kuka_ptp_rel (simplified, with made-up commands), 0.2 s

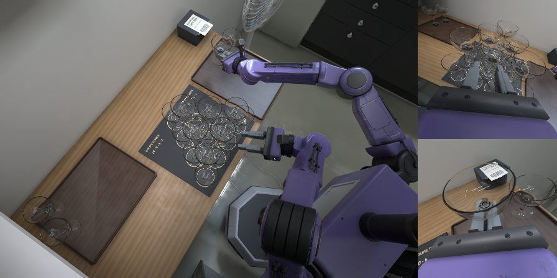R joints 101 22 59 65 26 42 78, 806 -167 102, 91 -3 -42, -4 -100 -1, 10. L joints 150 -1 62 119 54 115 100, 433 57 211, 74 53 -41, 59 -81 0, 36. Torso joints 698. Base. Camera 353 324 910, 21 -24 -95, -63 -77 6

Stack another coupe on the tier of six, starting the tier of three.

R: PTP_REL {A1 4.01, A2 1.80, A3 -0.55, A4 6.07, A5 0.63, A6 2.61, A7 -0.63}
R: GRIP(0.0)
L: PTP_REL {A1 4.27, A2 3.38, A3 -3.09, A4 -0.28, A5 2.88, A6 3.13, A7 -4.13}
